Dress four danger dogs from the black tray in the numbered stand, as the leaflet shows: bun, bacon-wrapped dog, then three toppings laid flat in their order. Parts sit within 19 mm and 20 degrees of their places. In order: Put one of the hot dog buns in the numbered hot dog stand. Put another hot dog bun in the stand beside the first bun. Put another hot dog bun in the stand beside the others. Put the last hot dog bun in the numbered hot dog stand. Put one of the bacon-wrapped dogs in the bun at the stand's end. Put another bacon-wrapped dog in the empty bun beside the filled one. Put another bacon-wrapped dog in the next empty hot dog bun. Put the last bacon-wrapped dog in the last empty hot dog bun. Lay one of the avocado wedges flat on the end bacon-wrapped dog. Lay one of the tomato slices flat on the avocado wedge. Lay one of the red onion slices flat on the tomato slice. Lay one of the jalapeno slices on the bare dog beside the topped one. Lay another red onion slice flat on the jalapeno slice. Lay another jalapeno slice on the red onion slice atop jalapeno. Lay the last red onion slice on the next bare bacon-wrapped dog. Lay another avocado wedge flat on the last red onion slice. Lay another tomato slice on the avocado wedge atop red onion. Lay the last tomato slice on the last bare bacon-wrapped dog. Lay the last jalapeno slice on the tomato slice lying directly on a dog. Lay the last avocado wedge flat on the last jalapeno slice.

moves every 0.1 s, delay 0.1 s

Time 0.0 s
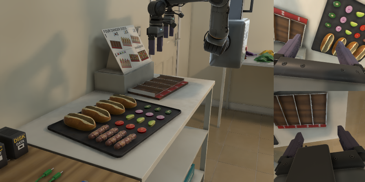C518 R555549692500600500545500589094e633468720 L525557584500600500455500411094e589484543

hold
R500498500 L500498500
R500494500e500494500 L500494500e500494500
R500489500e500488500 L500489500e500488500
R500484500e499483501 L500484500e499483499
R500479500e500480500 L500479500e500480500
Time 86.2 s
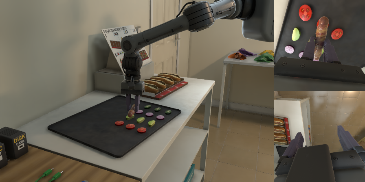C518 R681501676500600500597500476094e748427636 L497610523500600499402500521026e556508496

L508496555500484500500e483504515
L508496555500484500500e479494518
L509497554500484499500e476492522
L509497554501484499500e475492525
L508497555501484500500
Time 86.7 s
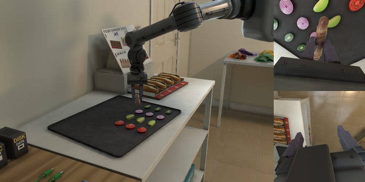C518 R681501676500600500597500476094e748427636 L502608556500600499401500487026e544507508

L509497554500484500500
L509496555500483500500
L508496555500483500500
L508497555501484500500
L509499554501484499500
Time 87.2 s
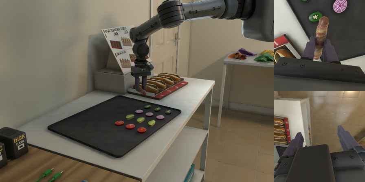C518 R681501676500600500597500476094e748427636 L506606586500600500410500457026e531506528

L509500554500484499500
L508500555500484500500
L508499554500484500500
L508500551500484500500
L507501548500484500500
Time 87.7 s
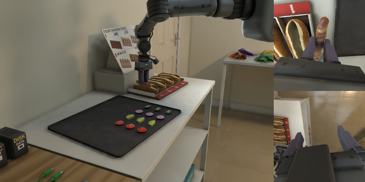C518 R681501676500600500597500476094e748427636 L511606616500600500426500432026e523501556

L506505537501486500500
L504508524501489500500
L502506510500493500500
hold
hold
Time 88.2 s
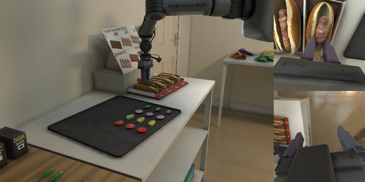C518 R681501676500600500597500476094e748427636 L514609630500600500442500419026e523501568

hold
hold
hold
L499499500
hold
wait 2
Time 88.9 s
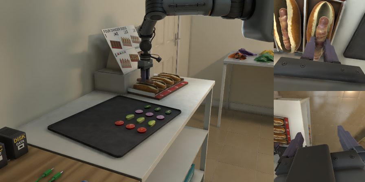C518 R681501676500600500597500476094e748427636 L513608630500600500442500419026e523501568

L500506500499500498500
L500511500497500496500
L501511500497501496500
L501509500497500496511
L500506499
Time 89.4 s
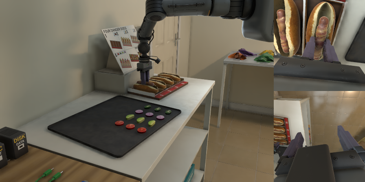C518 R681501676500600500597500476094e748427636 L514612630505600496441500419026e523502572

hold
hold
hold
hold
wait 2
L498490495502502503500
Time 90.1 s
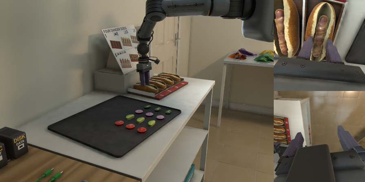C518 R681501676500600500597500476094e748427636 L513613630507600495442500419037e524503574

L495481488505506506525
L492483477504519505500
L491492468502532502500
L490497463500538500500
L490499461499540500500
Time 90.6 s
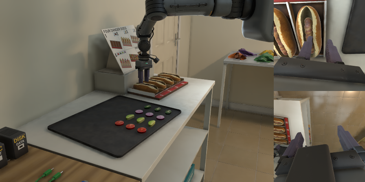C518 R681501676500600500597500476094e749427636 L510607619500600500417500444038e523502554

L490500462500540500500
L490501461500539500500
L490501461500539500500
L490501462500539500500
L490501462499539500500
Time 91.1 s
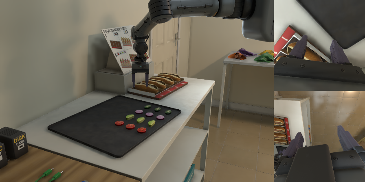C518 R681501676500600500597500476094e749427636 L504607598500600500401500515062e528503536

L490501462500539500500e511503473
L490501462500540500500
L491502462500540500500
L490501462500539501500
L490501461500539501500
